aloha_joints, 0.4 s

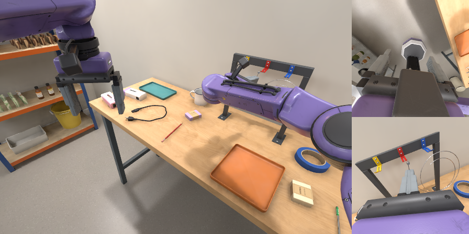R joints 122 14 43 61 19 104 76, 733 -336 285, 51 -86 -10, -86 -50 -10, 0. L joints 165 -1 14 74 33 -111 50, 498 155 328, 0 0 -100, 0 -100 0, 94. Torso joints 662. Camera 138 -6 546, 82 -5 -57, -6 -100 0
[2.877, -0.016, 0.251, 1.288, 0.582, -1.943, 0.878, 1.00, 2.121, 0.240, 0.746, 1.059, 0.324, 1.819, 1.323, 0.00, 0.662]

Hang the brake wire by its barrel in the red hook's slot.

[2.877, -0.016, 0.251, 1.289, 0.582, -1.943, 0.877, 1.00, 2.091, 0.227, 0.682, 1.023, 0.275, 1.767, 1.271, 0.00, 0.662]
